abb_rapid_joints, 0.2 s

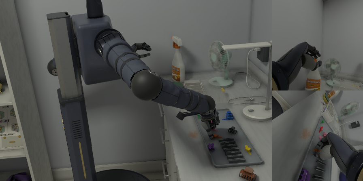R joints 19 85 -53 108 111 -28 -79, 412 -371 19, 25 -8 -97, 33 94 0, 3, tips 15 33 124, 16 59 126, 6 43 74, -10 40 66, -22 39 60. L joints -50 20 8 137 24 27 27, 353 242 231, 89 -43 -13, -32 -40 -86, 15, tips 15 -32 124, 21 -62 125, 4 -62 125, -13 -62 121, -28 -64 109. Torso joints 661. Base. Camera -164 -1438 753, 23 89 -39, 96 -28 -8
T_ROB_R: MoveAbsJ [18.9,85.1,-53.0,107.6,110.7,-28.1,-79.0], vmax, fine, tool0;
T_ROB_R: g_MoveTo 3.3;
T_ROB_R: Set_thumb [14.8,32.8,124.3];
T_ROB_R: Set_index [15.6,59.2,125.6];
T_ROB_R: Set_middle [5.9,43.1,74.3];
T_ROB_R: Set_ring [-10.0,40.1,66.2];
T_ROB_R: Set_little [-21.6,38.8,60.0];
T_ROB_L: MoveAbsJ [-49.9,19.8,7.8,137.0,24.4,27.4,26.8], vmax, fine, tool0;
T_ROB_L: g_MoveTo 14.6;
T_ROB_L: Set_thumb [14.6,-31.9,123.8];
T_ROB_L: Set_index [21.4,-61.5,125.3];
T_ROB_L: Set_middle [3.6,-61.7,125.2];
T_ROB_L: Set_ring [-12.6,-62.2,121.2];
T_ROB_L: Set_little [-27.6,-63.6,109.4];
Set_torso [660.6];
Set_base [0.0,0.0,0.0];

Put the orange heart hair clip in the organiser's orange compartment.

T_ROB_R: MoveAbsJ [18.9,85.2,-53.0,107.6,110.9,-28.1,-79.2], vmax, fine, tool0;
T_ROB_R: g_MoveTo 0.0;
T_ROB_R: Set_thumb [15.2,36.4,124.4];
T_ROB_R: Set_index [15.6,54.2,125.6];
T_ROB_R: Set_middle [5.8,43.2,74.6];
T_ROB_R: Set_ring [-10.0,40.1,65.7];
T_ROB_R: Set_little [-21.3,38.8,60.0];
T_ROB_L: MoveAbsJ [-49.9,19.8,7.7,137.1,24.3,27.3,26.7], vmax, fine, tool0;
T_ROB_L: g_MoveTo 14.7;
T_ROB_L: Set_thumb [15.2,-31.6,124.1];
T_ROB_L: Set_middle [3.7,-61.8,125.2];
T_ROB_L: Set_little [-27.5,-63.6,109.4];
Set_base [0.1,0.0,0.0];
